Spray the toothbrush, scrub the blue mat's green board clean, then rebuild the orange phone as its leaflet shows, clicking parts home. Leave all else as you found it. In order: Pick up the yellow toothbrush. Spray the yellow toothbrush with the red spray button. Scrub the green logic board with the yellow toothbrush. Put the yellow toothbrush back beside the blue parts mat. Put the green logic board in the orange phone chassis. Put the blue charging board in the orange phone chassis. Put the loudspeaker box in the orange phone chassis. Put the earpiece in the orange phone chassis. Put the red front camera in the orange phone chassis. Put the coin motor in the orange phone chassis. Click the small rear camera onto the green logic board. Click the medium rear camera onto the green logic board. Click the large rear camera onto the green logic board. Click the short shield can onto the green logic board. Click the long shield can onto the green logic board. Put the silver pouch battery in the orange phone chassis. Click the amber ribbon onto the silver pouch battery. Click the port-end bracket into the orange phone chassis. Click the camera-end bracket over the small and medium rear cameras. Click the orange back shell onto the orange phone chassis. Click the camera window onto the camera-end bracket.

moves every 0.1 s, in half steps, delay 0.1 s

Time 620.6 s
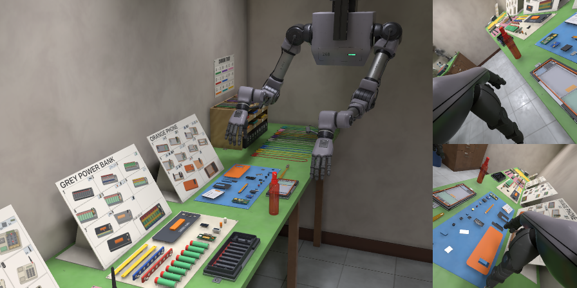C517 R526655758500600500461500408096t515488623i526605624m505606625r484606622l460602603e570620853 L601668682500600500539500592096t515512623i526395624m505394625r484394622l460398603e667612763

hold
L502500499
L509502491496496500500
L522504481490488502500
L535504471486482502500
L553502461477478503500
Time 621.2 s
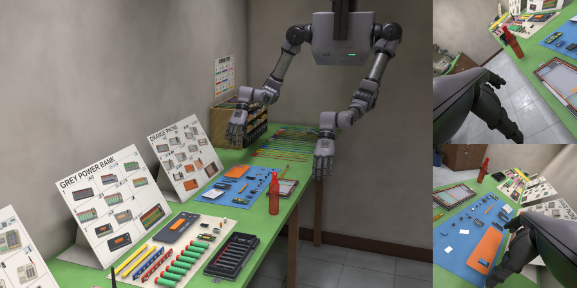C517 R526655758500600500461500408096t515488623i526605624m505606625r484606622l460602603e570620853 L603668680500600497535503593096t515512623i526395624m505394625r484394622l460398603e668613764

L567498453469474505500
L581492446462470508500
L585482445457472511500
L594470445450476511500
